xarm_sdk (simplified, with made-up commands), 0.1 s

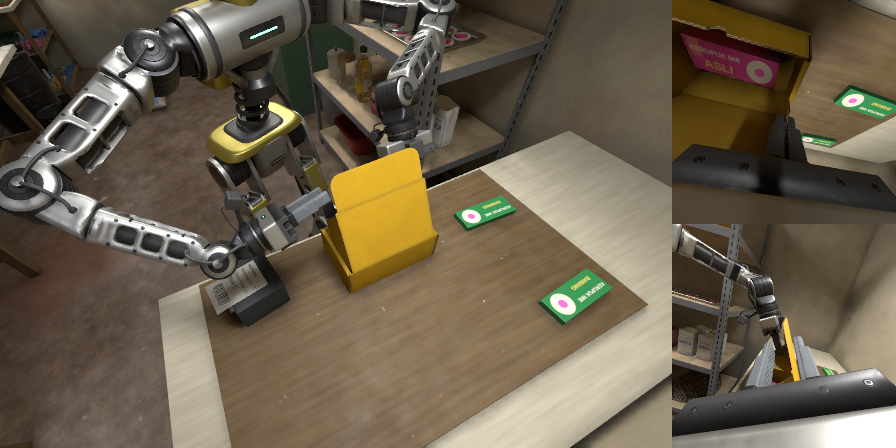R 410 -165 254, 28 95 17, 81 -32 48, 28. L 495 41 162, 48 -19 -86, 35 94 -1, 2. Base. Camera 728 -429 662, -47 44 -77, 74 67 -7
right.set_servo_cartesian([409.9, -164.7, 253.9, 70.8, -59.3, -179.7])
right.set_gripper_position(218)
left.set_servo_cartesian([494.7, 40.8, 162.5, -179.2, 31.1, 159.7])
left.set_gripper_position(17)
base.move(0.0, 0.0, 0.0)

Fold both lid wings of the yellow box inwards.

right.set_servo_cartesian([417.2, -142.0, 258.7, 69.0, -59.6, -178.2])
left.set_servo_cartesian([494.8, 40.7, 161.5, -179.1, 30.9, 159.8])
left.set_gripper_position(0)
base.move(-0.1, 0.1, 0.0)
